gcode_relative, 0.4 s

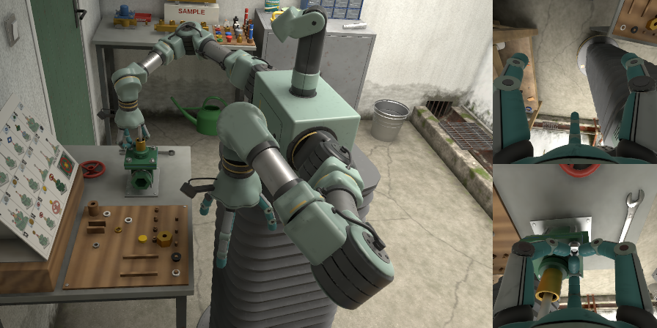R 423 -417 121, 0 0 -100, -70 -71 0, 13, tips 0 -16 132, 13 7 131, -12 5 131. L 278 298 366, 0 0 -100, 50 -87 0, 142, tips 0 82 147, 71 -41 147, -71 -41 147. Base. Camera 487 890 967, -29 -77 -57, -95 29 9

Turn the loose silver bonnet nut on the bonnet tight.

T1 G91 G1 X0.3 Y0.3 Z0.4 A0.0 B0.0 C0.0 S22.4
T1 M100 (thumb) 0.0 -1.6 1.0
T1 M100 (index) 2.4 1.6 0.9
T1 M100 (middle) -3.4 2.6 0.9
